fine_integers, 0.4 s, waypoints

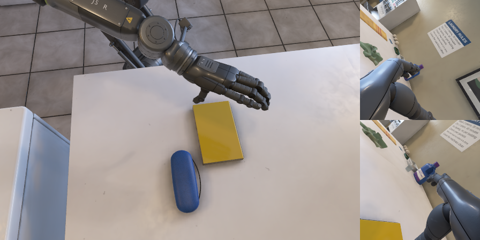R 589 -403 158, 52 -7 -85, 82 32 47, 96, tips 15 -36 106, 21 130 107, 4 131 108, -13 131 105, -30 124 85. L 466 -63 416, 50 -85 16, -87 -50 5, 96, tips 15 12 123, 21 -106 124, 4 -106 125, -13 -107 122, -28 -104 102. Camera 650 -682 639, -25 33 -91, 80 60 0
58853,-40301,15818,15543,21295,3531,9600,1543,-3581,10648,2101,13000,10722,378,13054,10825,-1269,13104,10483,-3038,12351,8530,46582,-6345,41600,14495,-7852,16506,9600,1502,1195,12310,2112,-10563,12425,397,-10616,12531,-1257,-10692,12153,-2815,-10435,10223

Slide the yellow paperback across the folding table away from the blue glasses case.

57868,-40269,9735,11361,23705,-1137,9600,1479,-3581,10692,2098,13001,10775,384,12999,10862,-1265,13119,10473,-3088,12466,8364,46577,-6361,41559,14476,-7854,16507,9600,1501,1195,12310,2112,-10563,12425,397,-10616,12531,-1257,-10692,12153,-2815,-10435,10223
